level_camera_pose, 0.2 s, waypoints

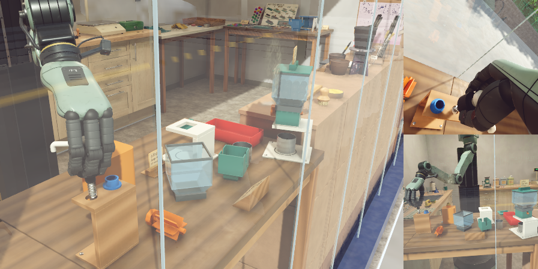R -187 288 603, -7 100 -4, 59 1 -80, 35, tips 20 28 149, 28 82 150, 5 82 150, -16 76 146. Camera 490, 0 37 93, 100 -1 0
R453572401493600496559501420035t500500500i500500500m500500500r500500500

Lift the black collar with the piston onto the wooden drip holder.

R453577401491599494559501420020t502521495i499487497m501492498
